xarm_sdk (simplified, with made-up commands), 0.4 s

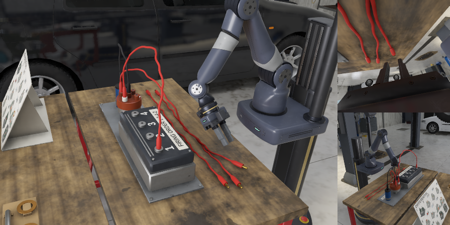R 372 161 86, -28 63 -72, -91 -41 -1, 26. Base. Camera 1002 1025 779, -36 -80 -49, -92 39 3
arm.set_servo_cartesian([371.9, 161.2, 86.2, -179.1, 43.6, -64.9])
arm.set_gripper_position(202)
base.move(0.0, 0.0, 0.0)

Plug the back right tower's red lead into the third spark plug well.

arm.set_servo_cartesian([367.5, 172.2, 73.1, -180.3, 44.8, -66.7])
